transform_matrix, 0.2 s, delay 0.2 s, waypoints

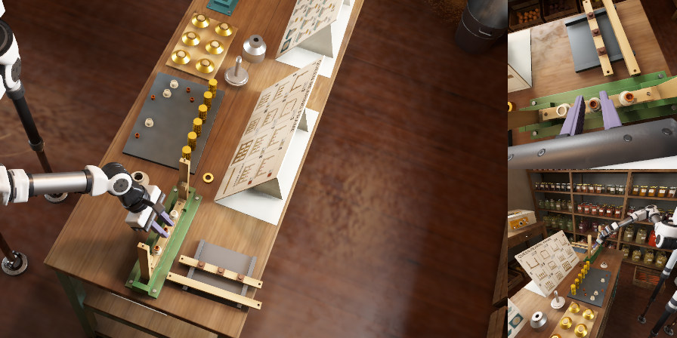R 756 -151 887, 57 -1 -82, -1 -100 0, 25. Base. Camera 1015 -739 2404, -6 49 -87, 94 32 12
matrix: 0.819 -0.013 0.573 0.756 -0.011 -1.000 -0.007 -0.151 0.573 0.000 -0.819 0.887; gripper: 0.025
base: 0.000 0.000 0.000

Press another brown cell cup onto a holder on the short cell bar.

matrix: 0.820 -0.015 0.572 0.746 -0.010 -1.000 -0.012 -0.151 0.573 0.004 -0.820 0.894
